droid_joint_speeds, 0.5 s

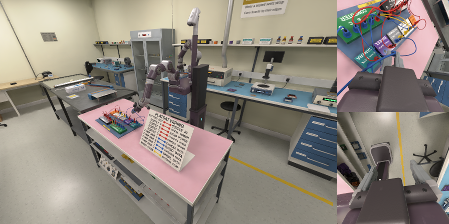R joints 19 -19 44 110 0 45 -19, 308 -272 312, 0 0 -100, 0 -100 0, 94. L joints 93 45 37 72 -105 -50 67, 199 649 151, 74 15 -66, 51 -76 40, 12. Torso joints 860. Base. Camera -843 1335 773, 58 -67 -47, -77 -64 -3

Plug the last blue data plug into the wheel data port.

[0.00, 0.00, 0.00, 0.00, 0.00, 0.00, 0.00, 0.00, -0.27, 0.28, -0.22, -0.35, -0.71, 0.06, -0.40, 1.00, 0.000, 0.000, 0.000, 0.000]
